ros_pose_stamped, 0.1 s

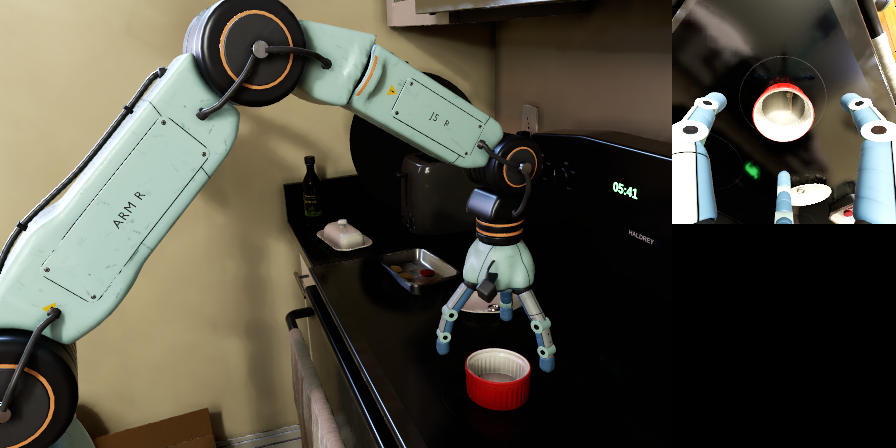R 466 -314 1006, 0 0 -100, 39 92 0, 138, tips 0 -78 147, 66 38 147, -67 38 147. Camera -240 -519 1435, 79 51 -33, 52 -85 -8
pose: {position: {x: 0.4657, y: -0.3145, z: 1.0059}, orientation: {x: 0.197, y: 0.980, z: 0.002, w: 0.000}}
gripper: {position: 0.1383}
thumb: {thumb_x: 0.0000, thumb_y: -0.0780, thumb_z: 0.1470}
index: {index_x: 0.0662, index_y: 0.0382, index_z: 0.1471}
middle: {middle_x: -0.0666, middle_y: 0.0384, middle_z: 0.1469}

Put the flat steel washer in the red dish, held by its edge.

pose: {position: {x: 0.4824, y: -0.3076, z: 1.0067}, orientation: {x: 0.190, y: 0.982, z: -0.001, w: 0.004}}
gripper: {position: 0.1192}
thumb: {thumb_x: 0.0000, thumb_y: -0.0676, thumb_z: 0.1469}
index: {index_x: 0.0563, index_y: 0.0323, index_z: 0.1470}
middle: {middle_x: -0.0566, middle_y: 0.0325, middle_z: 0.1468}
